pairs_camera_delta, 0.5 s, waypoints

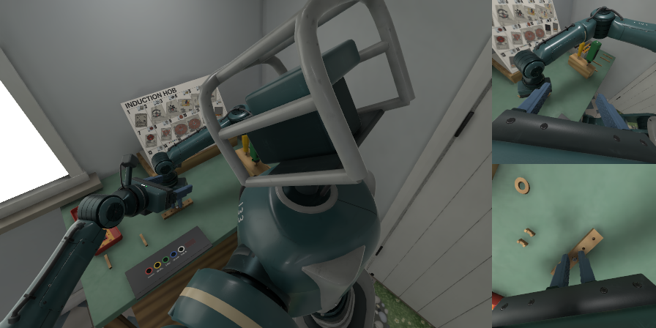R -267 155 921, 3 75 66, 100 -7 4, 18. L -196 54 644, 36 -16 92, 92 24 -32, 86. Base. Camera 1488, -3 -74 -67

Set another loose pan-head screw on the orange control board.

R: position x=+0 y=+1 z=+1 rotation rx=+0.0 ry=-0.1 rz=+0.0 grip=-18 | L: position x=+0 y=+0 z=+0
